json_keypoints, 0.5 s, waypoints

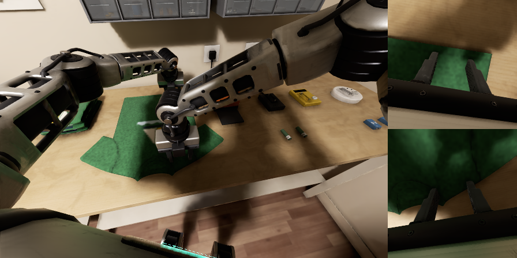R 324 105 34, 0 0 -100, 35 -94 0, 50. L 674 241 32, 39 13 -91, 30 -95 0, 50. Base. Head 12 49. Camera 116 16 428, 64 14 -76, 21 -98 0
{"right": {"points": [324.4, 104.8, 153.6, 312.1, 137.4, 33.5, 336.5, 71.8, 33.6]}, "left": {"points": [627.5, 225.9, 141.6, 685.1, 207.9, 32.2, 663.8, 274.6, 32.3]}, "base": [0.0, 0.0, 0.000], "head": [0.209, 0.856]}

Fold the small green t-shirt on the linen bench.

{"right": {"points": [331.8, 109.3, 138.0, 319.5, 141.9, 18.0, 343.9, 76.3, 18.1]}, "left": {"points": [638.2, 231.4, 130.1, 695.9, 213.2, 20.7, 674.7, 279.8, 20.8]}, "head": [0.209, 0.857]}
